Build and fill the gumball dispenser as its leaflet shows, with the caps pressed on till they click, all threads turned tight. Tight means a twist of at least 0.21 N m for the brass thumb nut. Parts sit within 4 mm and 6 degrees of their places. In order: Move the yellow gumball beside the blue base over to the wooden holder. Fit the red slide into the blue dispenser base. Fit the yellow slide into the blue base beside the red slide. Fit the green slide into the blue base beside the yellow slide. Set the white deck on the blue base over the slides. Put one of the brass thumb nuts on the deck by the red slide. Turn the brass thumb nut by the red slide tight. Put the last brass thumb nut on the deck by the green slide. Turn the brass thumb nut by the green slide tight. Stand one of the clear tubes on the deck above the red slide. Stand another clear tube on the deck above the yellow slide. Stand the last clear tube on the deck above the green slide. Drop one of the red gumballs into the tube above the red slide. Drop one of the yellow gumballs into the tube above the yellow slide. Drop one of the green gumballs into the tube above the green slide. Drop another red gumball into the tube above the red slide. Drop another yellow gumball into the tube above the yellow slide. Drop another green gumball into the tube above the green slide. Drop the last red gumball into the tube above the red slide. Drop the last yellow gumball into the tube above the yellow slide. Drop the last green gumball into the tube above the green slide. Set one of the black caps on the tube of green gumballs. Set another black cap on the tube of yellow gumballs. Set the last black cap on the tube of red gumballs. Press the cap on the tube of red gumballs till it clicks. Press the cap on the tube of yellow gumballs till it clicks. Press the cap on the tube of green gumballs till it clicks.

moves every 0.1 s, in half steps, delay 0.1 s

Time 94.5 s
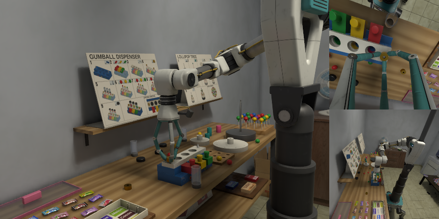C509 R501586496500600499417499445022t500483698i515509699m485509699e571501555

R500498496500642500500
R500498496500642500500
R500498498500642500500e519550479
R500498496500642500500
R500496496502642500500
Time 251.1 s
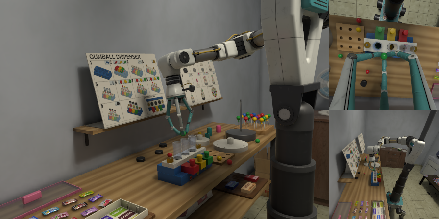C509 R518569528514598485413505452018t500483698i513507698m487508698e591482573

R528500496
hold
hold
hold
hold
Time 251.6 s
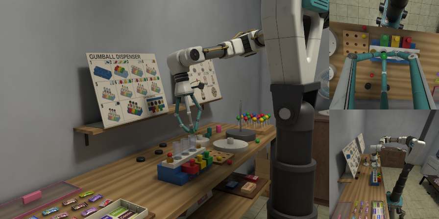C509 R525568528515598485413506452018t500483698i513507698m487508698e596480575

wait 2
R500506496
R500512496
R500514496
R500510496500500502500t500505499i491495497m507497498
R500506496t500502499i497498499m503499499
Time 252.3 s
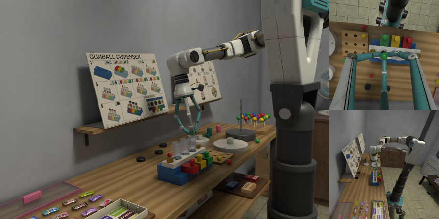C509 R525570528515598485413506452018t500483698i513507698m487508698e596481575

Rt500499500i501500500m499500500
Rt500499500i501501500m499501500
R500500498t500498500i501501500m498501500
Rt500498500i501501500
hold
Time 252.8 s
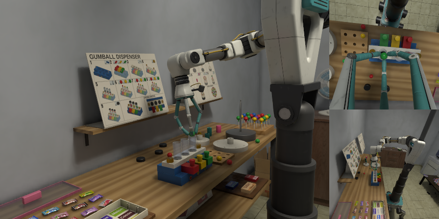C509 R525570528514598485413506452023t500481698i515509698m485509699e597482575

Ri503502500m497502500
Rt500498501i504502501m497502501
Rm497502501
Rt500498501m498501501
hold
